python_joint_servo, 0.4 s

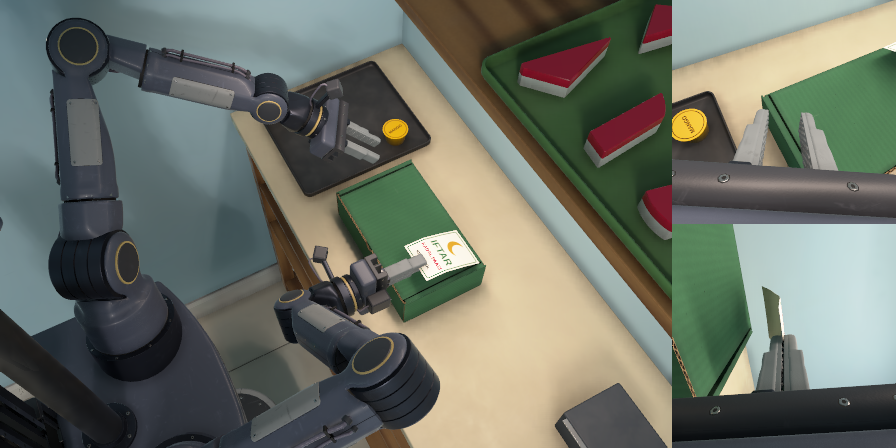R joints -5 67 31 117 18 -96 43, 546 6 141, 100 1 -6, 6 0 100, 0. L joints 58 40 59 104 -46 14 163, 586 252 152, 69 -40 -61, -51 -86 -1, 28. Torso joints 521. Base. Camera 230 -465 1194, 18 49 -85, 90 -44 -6
right.servo_j([-0.083, 1.168, 0.541, 2.041, 0.314, -1.682, 0.755])
right.gripper.move(0.000)
left.servo_j([1.019, 0.691, 1.022, 1.819, -0.809, 0.249, 2.843])
left.gripper.move(0.028)
torso.move(0.521)
base.move(0.000, 0.000, 0.000)

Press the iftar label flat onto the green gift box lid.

right.servo_j([-0.280, 1.327, 0.607, 1.836, 0.423, -1.738, 0.678])
left.servo_j([0.525, 0.697, 0.672, 1.652, -0.569, 0.368, 2.739])
